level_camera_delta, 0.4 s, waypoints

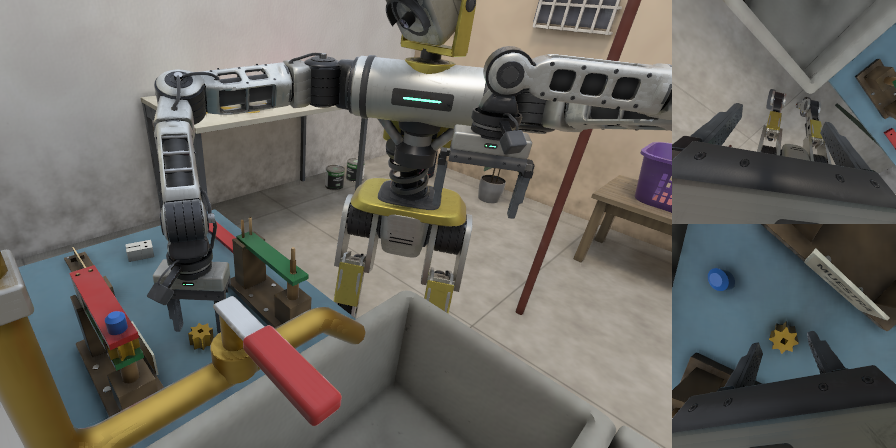R -211 524 541, 0 100 0, -100 0 0, 64. L 247 290 604, 0 100 0, -96 0 26, 110. Base. Camera 568, 3 49 87, 100 -6 0

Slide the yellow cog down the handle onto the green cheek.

R500522500500500500500 L500500500 B500500500
